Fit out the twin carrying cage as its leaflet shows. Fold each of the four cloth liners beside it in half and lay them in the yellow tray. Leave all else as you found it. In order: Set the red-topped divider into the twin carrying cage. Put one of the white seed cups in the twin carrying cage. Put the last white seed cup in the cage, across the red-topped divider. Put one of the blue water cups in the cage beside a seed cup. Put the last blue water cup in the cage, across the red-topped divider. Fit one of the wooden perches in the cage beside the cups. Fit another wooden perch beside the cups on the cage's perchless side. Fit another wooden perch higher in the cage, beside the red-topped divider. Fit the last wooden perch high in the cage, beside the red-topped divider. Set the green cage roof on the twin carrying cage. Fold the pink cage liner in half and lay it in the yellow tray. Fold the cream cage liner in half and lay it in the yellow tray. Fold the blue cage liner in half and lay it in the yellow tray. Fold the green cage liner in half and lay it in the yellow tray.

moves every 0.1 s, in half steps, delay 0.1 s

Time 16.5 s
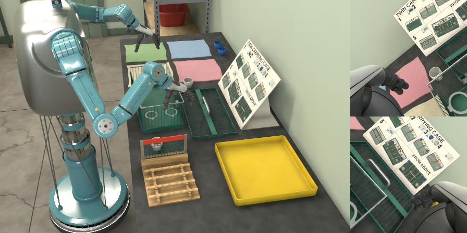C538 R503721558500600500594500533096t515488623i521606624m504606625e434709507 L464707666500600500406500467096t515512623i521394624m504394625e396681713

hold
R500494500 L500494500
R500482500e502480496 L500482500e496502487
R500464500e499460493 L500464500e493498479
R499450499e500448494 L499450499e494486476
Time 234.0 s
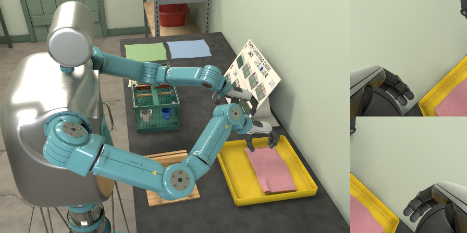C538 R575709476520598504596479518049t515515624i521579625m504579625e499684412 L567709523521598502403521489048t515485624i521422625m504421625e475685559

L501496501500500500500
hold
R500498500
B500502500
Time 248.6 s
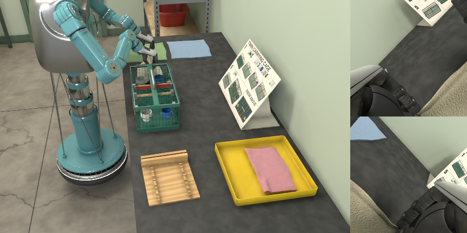C538 R468741679508600496598493516000t516537624i522551626m504546624e423708607 L462741724507600500401507493000t516465625i522450626m503452625e396709784

R511442503502500493500e524482505 L511442503502500493500
R521442505502500493500e525482506 L520440503502500493500
R532442508504498493500 L531442506502500493500
R542442510506498492500 L541442511500498492500
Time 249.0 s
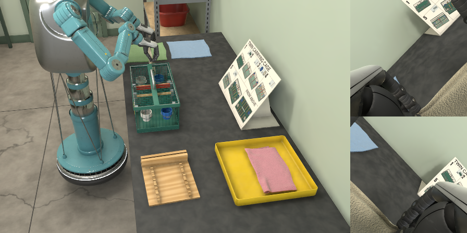C538 R471729680513599497598488516000t516537624i522551626m504546624e427705608 L465729724512599501401512493000t516465625i522450626m503452625e400706784

R546444511504498490500 L546446514502498490500
R551448513503498492500 L551448513502498490500
R559458513503498492500 L558458514500498492500e531472501
R568470513503498494500 L566468514499500493500t504462482
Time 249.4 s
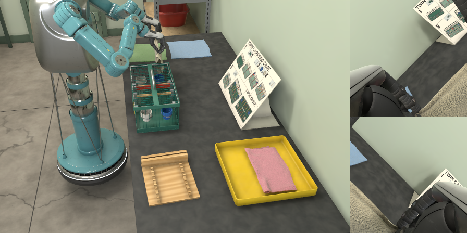C538 R483717683520598501597481517000t516537624i522551626m504546624e434699611 L477717727519598502402519492000t516465625i522450626m503451625e408700783

R573482513504498496500 L573482516500500494500
R575490515503498497500 L575492515m503513493
R577496515502498496500e525478520 L576498516500498497500
R579498516e525476523 L576498516500498497500
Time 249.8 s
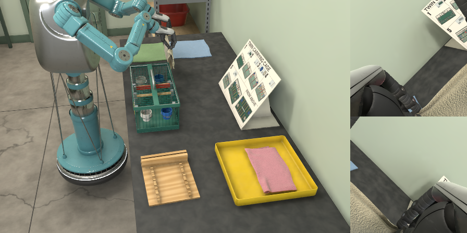C538 R497714686521598503596479518000t516537624i522551626m504546624e438696614 L490714730521598502403521492000t516465625i522449626m503451626e412697782

R579500516501496499500 L579498516i496526486
R577498515503496497500 L577498515502500496500
R573498513 L575500515
R569498512 L568498513500498497500
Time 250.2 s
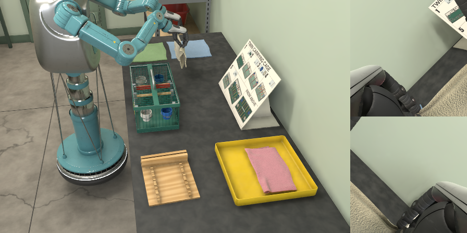C538 R515714690522597504595477519000t516537624i522551626m504546624e444690622 L509714734523597503403523491000t516465625i522449626m503451626e420692777

R554500510 L551498510
R534502507500498497500 L532500508500500497500
R514500503 L514500503
R503500500501500499500 L504500502
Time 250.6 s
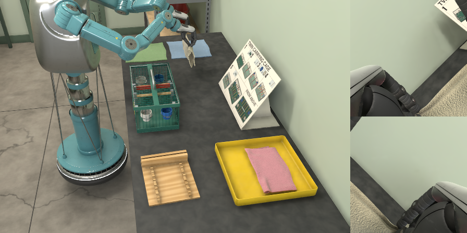C538 R523713691523597504595476520000t516537624i522551626m504546624e446688627 L516713735523597502403524490000t516465625i522449626m503451626e423689774

R500500500
hold
hold
hold
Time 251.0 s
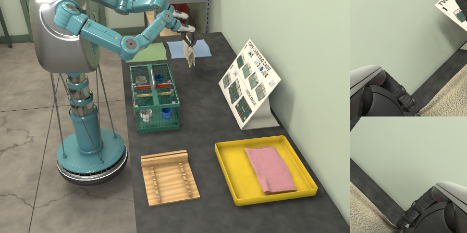C538 R523713691523597505595476520000t516537624i522551626m504546624e446688627 L516713736524597503403524490000t516465625i522449626m503451626e423689774

hold
hold
hold
hold
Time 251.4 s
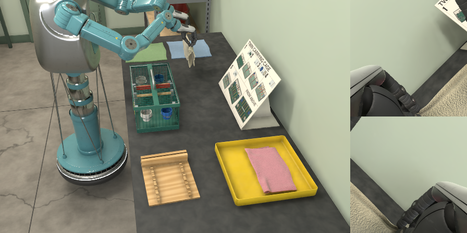C538 R523713691523597505595476520000t516537624i522551626m504546624e446688627 L516714736524597503403524490000t516465625i522449626m503451626e423689774

hold
hold
hold
hold
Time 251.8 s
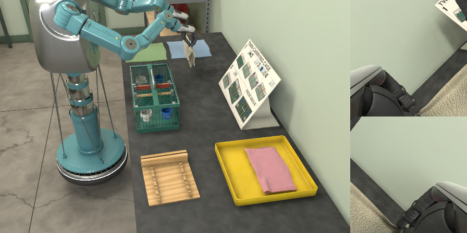C538 R523713691523597505595476520000t516537624i522551626m504546624e446688627 L516714736524597503403524490000t516465625i522449626m503451626e423689774

hold
hold
hold
hold
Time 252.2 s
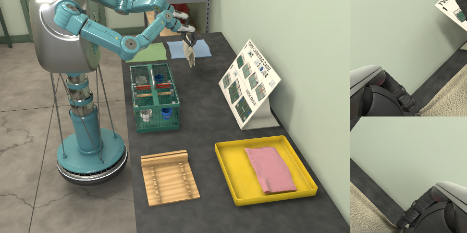C538 R523713691523597505595476520000t516537624i522551626m504546624e446688627 L516714736524597503403524490000t516465625i522449626m503451626e423689774

Le504488510
Le508470523
L500498500e512456530
Le513450529
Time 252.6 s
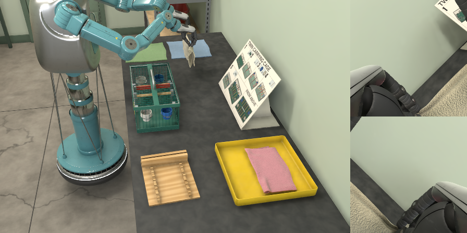C538 R523713691524597505595476520000t516537624i522551626m504546624e446688627 L516713736524597503403524490000t516465625i522449626m503451626e424684777

Le513448526
L500500500e512446522
Le511444517
Le512444513
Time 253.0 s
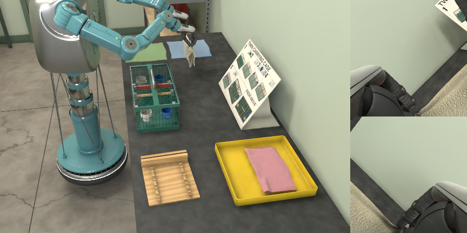C538 R523713691523597505595476520000t516537624i522551626m504546624e446688627 L516713735524597503403524490000t516465625i522449626m503451626e426676781

Le511444509
Le511442506
Le507456502
hold
